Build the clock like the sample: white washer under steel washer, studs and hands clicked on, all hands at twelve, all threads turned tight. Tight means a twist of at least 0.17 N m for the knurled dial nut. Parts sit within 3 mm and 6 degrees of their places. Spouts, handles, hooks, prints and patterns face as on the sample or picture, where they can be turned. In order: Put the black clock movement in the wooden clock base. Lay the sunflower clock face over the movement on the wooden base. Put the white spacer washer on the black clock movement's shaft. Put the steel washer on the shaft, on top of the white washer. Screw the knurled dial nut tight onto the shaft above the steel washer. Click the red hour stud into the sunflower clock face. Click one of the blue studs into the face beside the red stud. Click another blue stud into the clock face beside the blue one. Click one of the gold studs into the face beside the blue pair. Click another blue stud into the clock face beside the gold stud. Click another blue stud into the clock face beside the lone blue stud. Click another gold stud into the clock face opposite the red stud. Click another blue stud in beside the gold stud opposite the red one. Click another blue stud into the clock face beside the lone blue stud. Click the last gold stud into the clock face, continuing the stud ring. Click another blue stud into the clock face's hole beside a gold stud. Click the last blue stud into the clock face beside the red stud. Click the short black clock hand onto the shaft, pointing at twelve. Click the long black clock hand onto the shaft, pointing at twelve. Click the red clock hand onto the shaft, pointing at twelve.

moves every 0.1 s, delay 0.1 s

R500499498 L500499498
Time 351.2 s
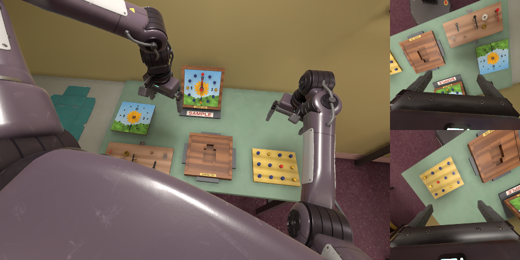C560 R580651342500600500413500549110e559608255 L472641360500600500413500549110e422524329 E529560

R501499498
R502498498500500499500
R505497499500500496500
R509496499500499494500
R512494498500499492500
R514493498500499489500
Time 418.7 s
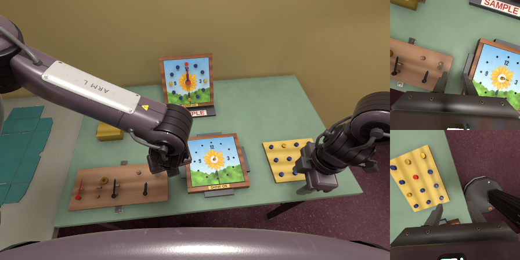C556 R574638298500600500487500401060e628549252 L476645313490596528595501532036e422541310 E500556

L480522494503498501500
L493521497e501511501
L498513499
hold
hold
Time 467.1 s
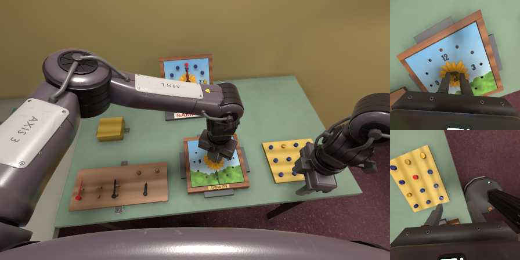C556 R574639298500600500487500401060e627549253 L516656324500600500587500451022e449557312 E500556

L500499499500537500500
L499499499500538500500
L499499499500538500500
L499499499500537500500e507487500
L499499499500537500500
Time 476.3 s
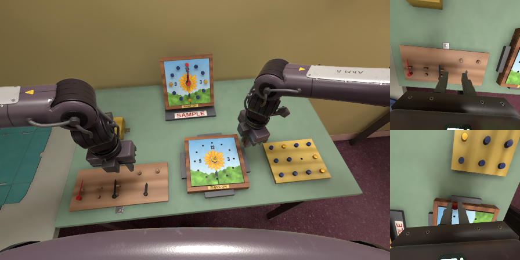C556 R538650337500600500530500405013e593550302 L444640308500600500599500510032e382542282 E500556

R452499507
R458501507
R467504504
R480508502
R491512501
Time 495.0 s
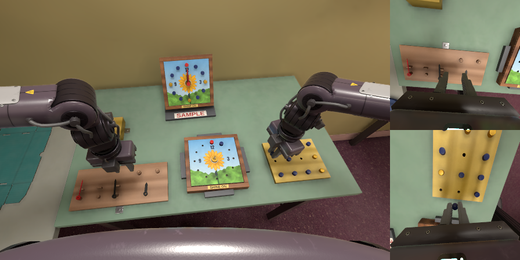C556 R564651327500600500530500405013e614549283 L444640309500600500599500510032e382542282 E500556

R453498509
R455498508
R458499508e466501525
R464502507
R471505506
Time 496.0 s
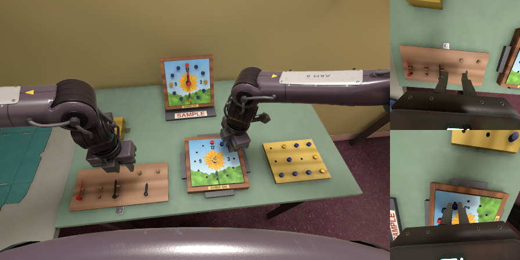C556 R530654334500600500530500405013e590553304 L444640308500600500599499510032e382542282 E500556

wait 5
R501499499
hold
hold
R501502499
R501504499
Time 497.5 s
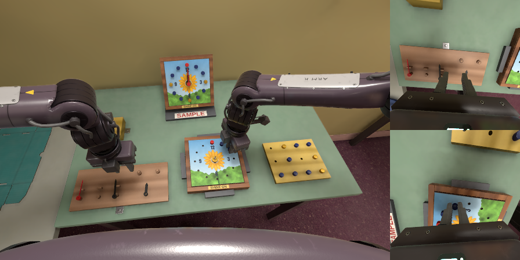C556 R531657334500600500530500405013e589554304 L444640308500600500599499510032e382542282 E500556

hold
R501506499
R501509499
R501512499
R501514499
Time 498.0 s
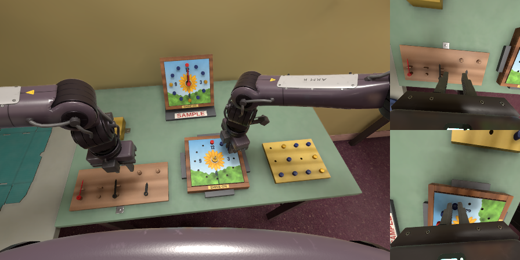C556 R531657335500600500530500405013e589555305 L445640309501600501599499510032e382542283 E500556

hold
R501513499
R501507499
R501502499
R501500499
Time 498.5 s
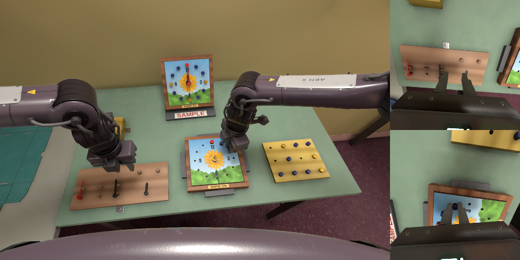C556 R531657335500600500530500405013e589555305 L444641309501600500599499510032e382542283 E500556

hold
hold
hold
R501500499500500500511
hold
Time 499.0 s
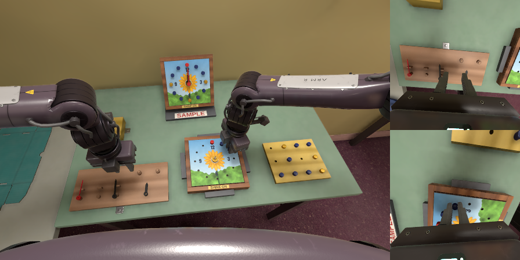C556 R531657334500600500530500405013e589555304 L444640308500600500599499510032e382542282 E500556

hold
hold
R500500499
hold
hold
hold
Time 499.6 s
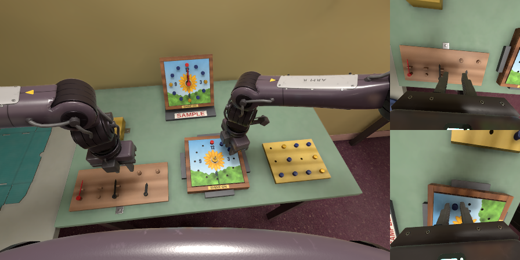C556 R531658334500600500530500405024e589555304 L444640308500600500599499510032e382542282 E500556

R502489499
R507479499
R521480501e516486491
R535487503e524488487
R546494504e527493482
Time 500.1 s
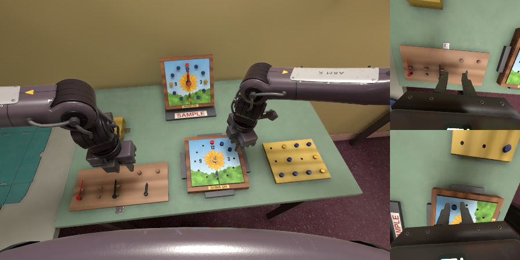C556 R539650335500600500530500405024e597549300 L445640308501600500599499510032e382542282 E500556

R551499504e526496480
R552501504
R552501505
R551500504
R550501504
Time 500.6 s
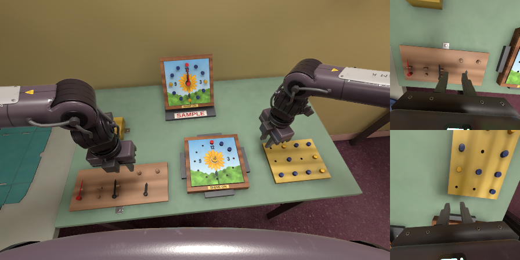C556 R567650338500600500531500405024e611548287 L444640308500600500599500510032e382542282 E500556

R545505504
R537510503e507501492
R522515501
R508517501
R501516499
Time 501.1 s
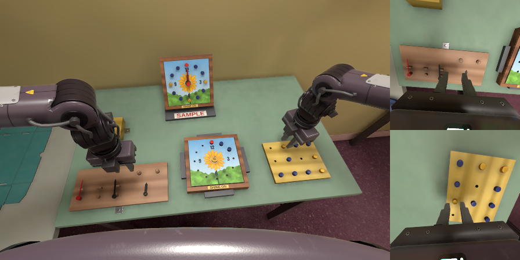C556 R583656339500600499530499405024e614549282 L444640308500600500599500510032e381542282 E500556

R500512499
R499509499
R499507499
R500503499
hold
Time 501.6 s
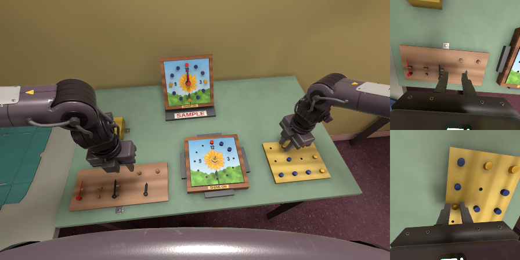C556 R584662339500600500530500405024e613552284 L444640308500600500599500510032e382542282 E500556

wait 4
R499499499
hold
hold
R499499499
hold
R500499499500500500476
hold
hold
hold
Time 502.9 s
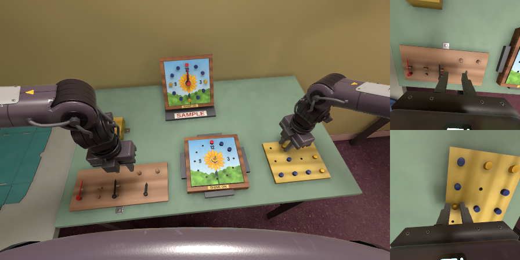C556 R584662339500600500530500405024e613552284 L444640308500600500599500510032e382542282 E500556

hold
hold
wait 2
R499488499
R496477498
R485473495
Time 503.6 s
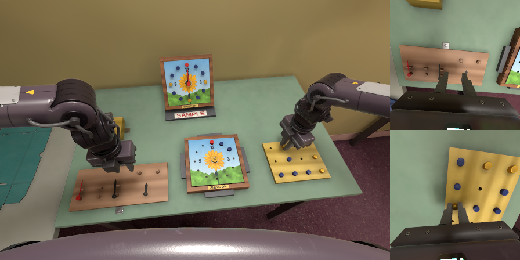C556 R584660339500600499530499405013e614552283 L444640308500600500599500510032e382542282 E500556

R471476490
R459484488e491494511
R452493486500500500500e486496517
R449498485
R449499485
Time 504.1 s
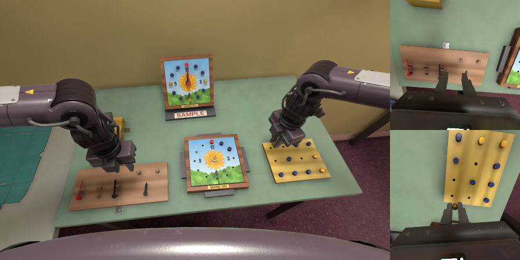C556 R567650335500600500530500405013e612548286 L444640308500600500599500510032e382542282 E500556

R450499484
R451499485
R456501487e474502521
R465503489
R479508493
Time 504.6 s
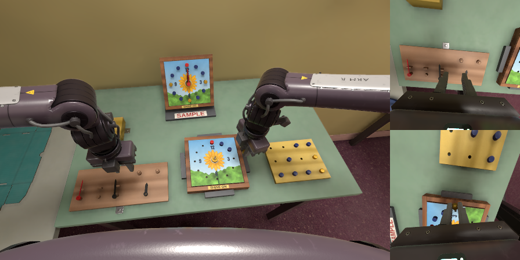C556 R540650327500600500530500405013e600550297 L444640308500600500599500510032e382542282 E500556

R490512496
R497509498
hold
hold
R501499499
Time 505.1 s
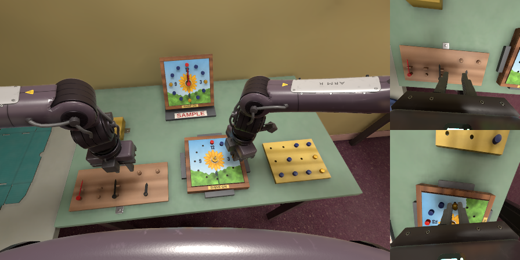C556 R533654325500600500530500405013e595552301 L444640308500600500599499510032e382542282 E500556

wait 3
R502500499
hold
hold
R500499499
hold
R500500500
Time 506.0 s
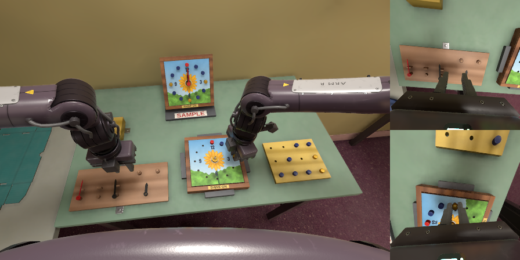C556 R534654325500600500530500405013e595552300 L444640308500600500599499510032e382542282 E500556

R500503500
R501504499
R501504499
R500504499
R500505499
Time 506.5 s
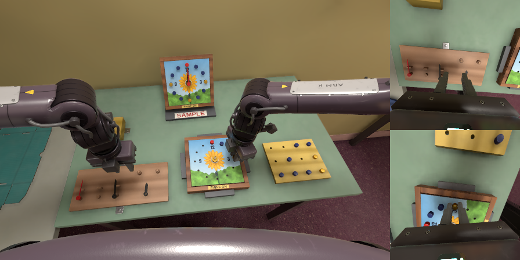C556 R534656325500600500530500405013e595553301 L444640308500600500599499510032e382542282 E500556

R500504499
hold
hold
R501505499
R501509499
R501512499
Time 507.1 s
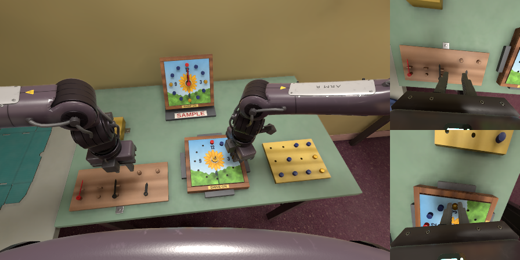C556 R534657326500600500531500405013e595554301 L444640309501600500599499510032e382542282 E500556

R501514499
hold
R501513499
R501507499
R501501499
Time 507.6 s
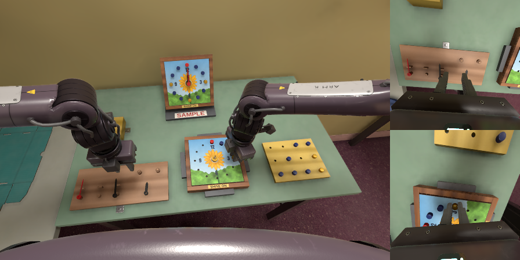C556 R534657327500600500531500405013e594554302 L444641309501600501599499510032e382542284 E500556

R501500499
hold
hold
hold
R500500499500500500511
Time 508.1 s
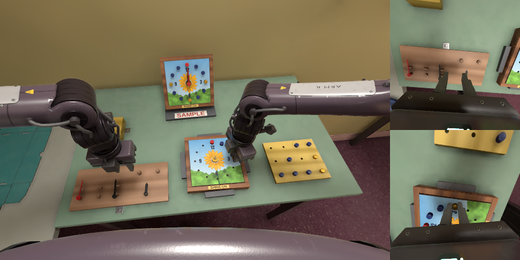C556 R534657326500600500530500405013e595554301 L444640308500600500599499510032e382542282 E500556

hold
hold
hold
hold
hold
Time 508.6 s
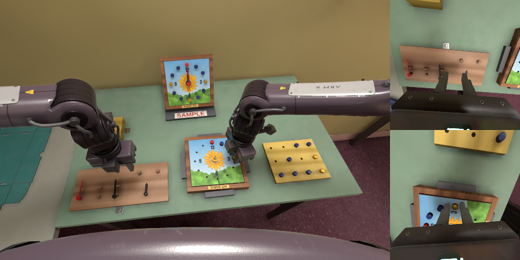C556 R534657325500600500531500405024e595554301 L444640308500600500599499510032e382542282 E500556

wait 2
R503489498
R507479497
R520480492e519487488
R534487487e529490478
R544495484e535494470
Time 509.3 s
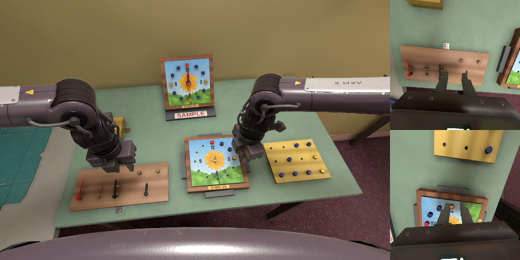C556 R540650323500600500531500405024e600551297 L445640308501600500599499510032e382542282 E500556

R549500482e534497466
R550501482
R548502482
R543506484
R535510487
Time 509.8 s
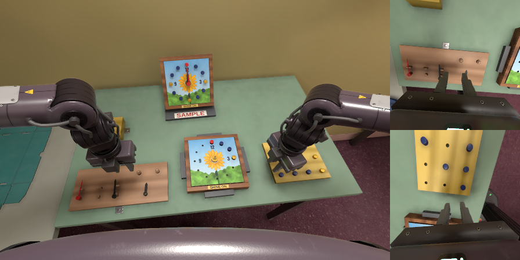C556 R568651313500600500531500405024e621549273 L444640309500600500599500510032e382542282 E500556

R522515491
R509518496
R502516499
R499512499
R499509499
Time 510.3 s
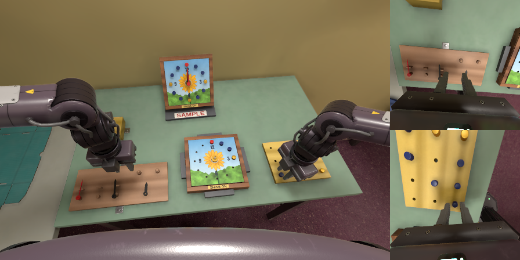C556 R574659311500600499531499405024e622552269 L444640309500600500599500510032e382542282 E500556

R500507499
hold
hold
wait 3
R499500499
R498500499
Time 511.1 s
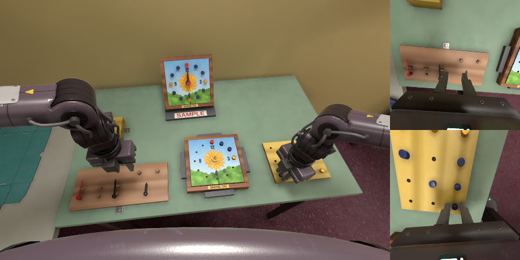C556 R574661311500600500530500405024e622553270 L444640309500600500599500510032e382542282 E500556

R499499499
Re499497503
hold
R499499499501500500476
R500500499
